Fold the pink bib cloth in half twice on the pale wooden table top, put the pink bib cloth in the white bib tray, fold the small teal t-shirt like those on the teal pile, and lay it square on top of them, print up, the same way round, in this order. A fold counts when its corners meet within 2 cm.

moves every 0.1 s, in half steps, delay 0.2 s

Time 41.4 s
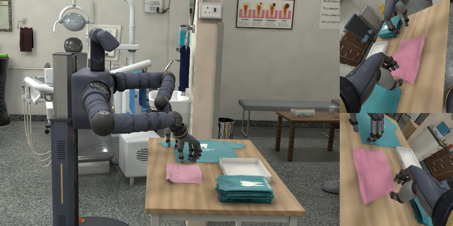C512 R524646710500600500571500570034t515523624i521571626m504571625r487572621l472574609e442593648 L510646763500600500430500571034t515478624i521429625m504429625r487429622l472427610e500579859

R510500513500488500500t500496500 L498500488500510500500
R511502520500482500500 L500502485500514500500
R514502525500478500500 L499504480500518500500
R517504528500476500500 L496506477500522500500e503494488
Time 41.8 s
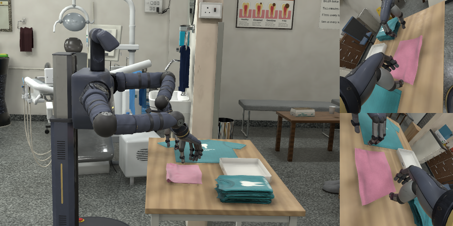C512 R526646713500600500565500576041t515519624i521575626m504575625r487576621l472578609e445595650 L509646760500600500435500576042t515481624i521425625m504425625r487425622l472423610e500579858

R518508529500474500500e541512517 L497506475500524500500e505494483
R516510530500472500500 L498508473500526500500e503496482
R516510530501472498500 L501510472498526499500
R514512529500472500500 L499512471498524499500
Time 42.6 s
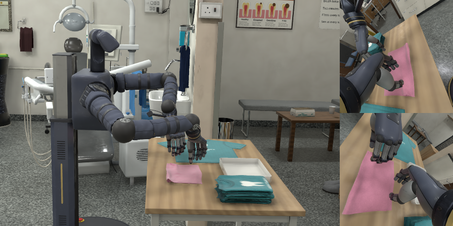C512 R532651726500600501528499596042t515519624i521575626m504575625r487576621l472578609e462603659 L509651749500600500468500595042t515482624i521425625m504425625r487425622l472423610e502579849

R507522531500474500500 L499522470498522499500
R506528533500478500500 L498526467498520499500
R506534533500480500500 L498532467500518500500e501522461
R505538530498480499500 L500538468500518500500
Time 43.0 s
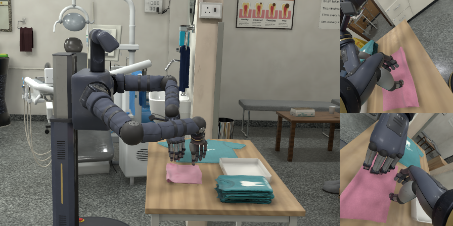C512 R534656733500600501510499600042t515519624i521575626m504575625r487576621l472578609e469607665 L508656742500600500485500599042t515482624i521425625m504425625r487425622l472423610e502584842

R504540523498484499500 L501540477500516500500
R502538512500490500500 L500538489498510499500
R501530503501494498500 L501530498
R500522500 L498522499
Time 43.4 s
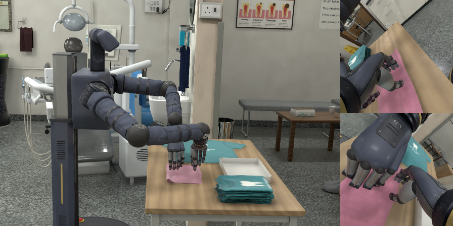C512 R535664737499600500497500600042t515519624i521575626m504575625r487576621l472578609e473611671 L509664737500600500496500600042t515482624i521425625m504425625r487425622l472423610e502591836

R499512502500500500500 L498514499
hold
R500502500
hold
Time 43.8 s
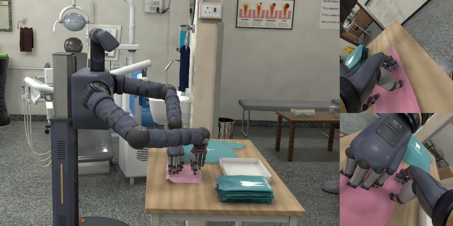C512 R535667738500600500496500600042t515519624i521575626m504575625r487576621l472578609e473612671 L508668736500600499496501600042t515482624i521425625m504425625r487425622l472423610e502593836

hold
R498502499 L500504500
R498506499 L500506500
R500508500 L500508500
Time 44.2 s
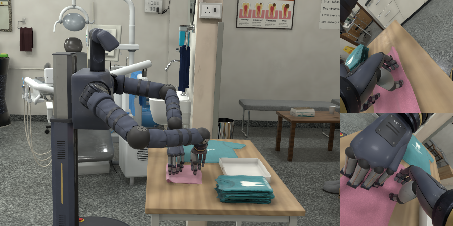C512 R535668737500600500496500600042t515519624i521575626m504575625r487576621l472578609e473612671 L508668736500600499496501600042t515482624i521425625m504425625r487425622l472423610e502594836

R500508500 L500508500
hold
hold
Rt500505500i500496500m500497500r500496500l500495500 Lt500495500i500503500m500504500r500504500l500502500
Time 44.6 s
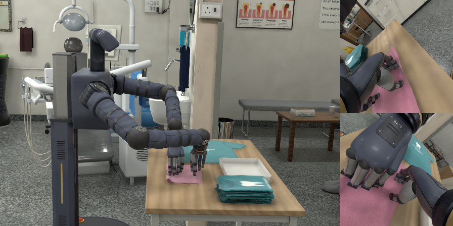C512 R535669737500600500496500600042t515518624i521575625m504575625r487576621l472578609e473613671 L508669736500600499496501600042t515482624i521425625m504425625r487425622l472423610e502594835

Rt500506500i500495500m500496500l500494500 Lt500494500i500504500m500505500r500505500l500503500
Ri500495500m500496500r500496500l500494500 Lr500505500l500503500
Rt500505500i500494500m500496500r500496500l500494500 Lt500495500i500504500m500505500r500505500l500503500
R500506500t500505500i500494500m500496500r500496500l500495500 Lt500496500m500505500r500505500l500504500
Ri500494500m500496501r500496500l500495500 Lt500496500i500504500r500505500
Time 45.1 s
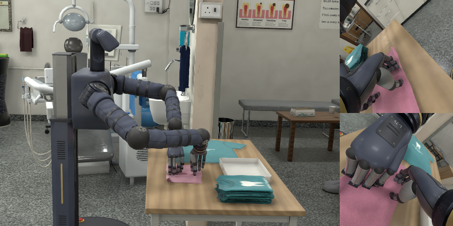C512 R535669737500600500497500600034t515523624i521571626m504571625r487571621l472572609e473613671 L508669736500600499496501600034t515478624i521428625m504429625r487430622l472426610e502594835

Rt500505500i500494500m500496501r500496500l501495500 Lt500496500i500503500m500505500r500505500l500504500
Rt500505500i500494500m500495500r500496500l501495500 Lt500495500i500503500m500505500r500505500l500505500
Rt500505500i500494500m500494500r500496500l500495500 Li500503500m500505500r500505500l500505500
R501506498t500505500i500493500m500494500r500496500l500496500 Lt501495500i500503501m500505500r500505500l500506500
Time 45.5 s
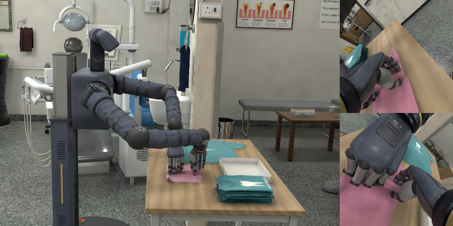C512 R535669738500600500497500600024t515527625i521565626m504566626r487566621l472565609e473613672 L508669736500600499496501600026t514475624i521433625m504435625r487436622l472430610e502594835

Rt500505500i500493500m500495500r500496500l500495500 Lt501495500i500503501m500505500r500505500l500506500
Rt500506500i500493500m500494500r500496500l500495500 Lt501495500i500504500m500505500r500505500l500506500
Rt500506499i500492499m500494499r500496500l500495500 Lt500495500i500506500m500505500r500505500l500506500
Rt500507500i500492499m500494500r500496500l500495500 L501506503502500501500t500495500i500506500m500505500r500506500l500506500
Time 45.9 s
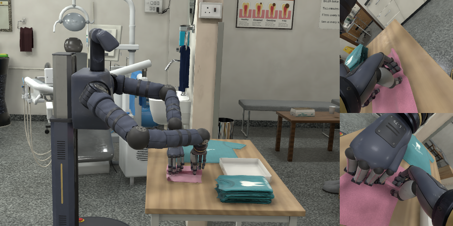C512 R535669738500600500497500600013t515531625i521558626m504559626r487561621l472559609e473613672 L508669736500600499496501600016t515470625i521436626m504440625r487442622l472437610e502594835

Rt500506500i500492499m500494500r500496500l500495500 Lt500494500i500506500m500505500r500506500l501507499
Rt500506500i500495499m500495500r500496500l500495500 Lt500494500i500507500m500506500r500506500l501507499
Rt500502499i500497499m500494499r500496500l500495500 Lt501493499i500507499m500506499r500506499l500506500
Rt500511497i499493498m500497498r500493500 Lt501491499i500508499m500506499l500505500
